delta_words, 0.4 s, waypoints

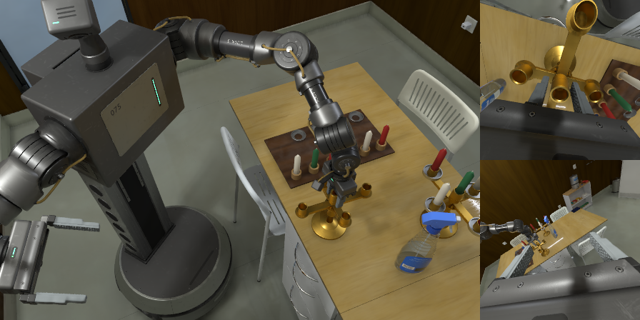R -297 616 283, 95 30 3, -2 16 -99, 110. L 225 1025 657, 0 100 0, -36 0 93, 43. Camera 1195, -5 78 62, 100 6 0

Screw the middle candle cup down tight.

R right 0 tipaway 0 L right 0 ccw 28
